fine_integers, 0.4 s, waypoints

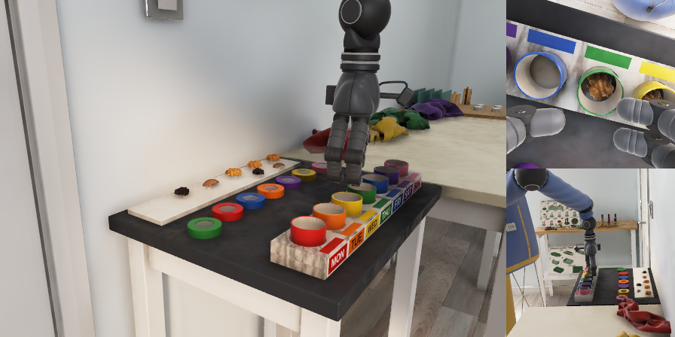R 600 27 62, 1 1 -100, -56 83 0, 45, tips 0 -35 159, 15 32 160, -15 33 160. Camera 122 525 274, 81 -51 -28, -53 -85 1
59974,2653,6219,-9156,29975,76,4453,0,-3459,15867,1517,3237,15987,-1517,3250,15991

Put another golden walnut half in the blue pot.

75445,7302,6219,-10995,28684,444,4558,0,-3546,15871,1517,3326,15969,-1517,3331,15982
